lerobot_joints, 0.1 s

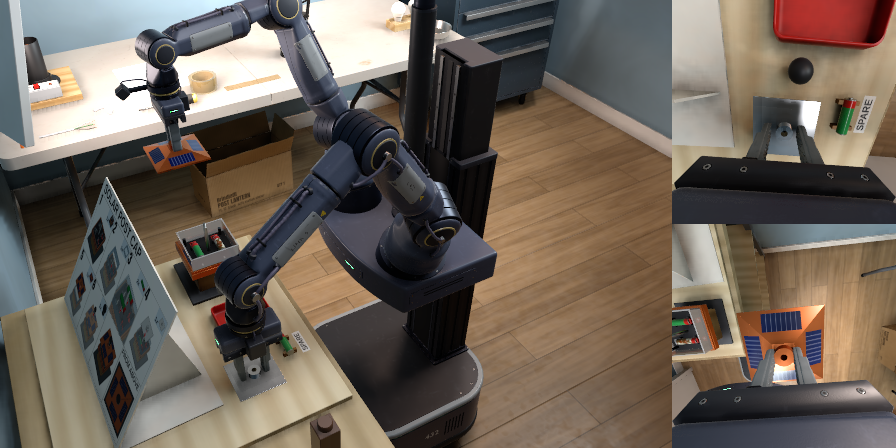R joints -8 19 4 77 -21 88 13, 477 -229 222, 0 0 -100, 0 -100 0, 26. L joints -10 36 -28 84 -4 58 80, 521 307 29, 0 0 -100, -100 0 0, 36. Torso joints 420. Base. Camera 731 1054 978, -36 -69 -62, -88 47 -1
{"right_j1.pos": -7.8, "right_j2.pos": 19.1, "right_j3.pos": 3.6, "right_j4.pos": 76.9, "right_j5.pos": -20.9, "right_j6.pos": 88.1, "right_j7.pos": 12.7, "right_grip.pos": 23, "left_j1.pos": -10.1, "left_j2.pos": 36.5, "left_j3.pos": -27.7, "left_j4.pos": 84.4, "left_j5.pos": -4.2, "left_j6.pos": 58.0, "left_j7.pos": 80.0, "left_grip.pos": 32, "t1.pos": 419.6, "forward.pos": 0.0, "left.pos": 0.0, "turn_left.pos": 0.0}

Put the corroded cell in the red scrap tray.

{"right_j1.pos": -7.8, "right_j2.pos": 19.1, "right_j3.pos": 3.6, "right_j4.pos": 76.9, "right_j5.pos": -20.9, "right_j6.pos": 88.1, "right_j7.pos": 12.7, "right_grip.pos": 18, "left_j1.pos": -10.4, "left_j2.pos": 36.0, "left_j3.pos": -27.8, "left_j4.pos": 84.2, "left_j5.pos": -4.3, "left_j6.pos": 58.7, "left_j7.pos": 80.1, "left_grip.pos": 32, "t1.pos": 419.7, "forward.pos": 0.0, "left.pos": 0.0, "turn_left.pos": 0.0}
